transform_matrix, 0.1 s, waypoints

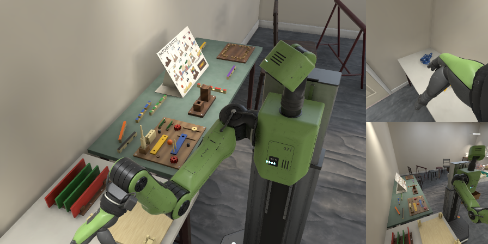R 694 -279 405, 41 32 -86, 61 -79 0, 96, tips 15 -12 123, 21 106 124, 4 106 125, -13 107 122. Base. Camera 968 103 1131, -70 -37 -61, -43 90 -5
matrix: 0.679 0.613 0.405 0.694 0.523 -0.790 0.319 -0.279 0.516 -0.005 -0.857 0.405; gripper: 0.096; thumb: 0.015 -0.012 0.123; index: 0.021 0.106 0.124; middle: 0.004 0.106 0.125; ring: -0.013 0.107 0.122
base: 0.000 0.000 0.000

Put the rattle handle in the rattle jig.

matrix: 0.673 0.621 0.402 0.693 0.530 -0.784 0.323 -0.278 0.515 -0.005 -0.857 0.406
base: -0.074 0.000 0.000
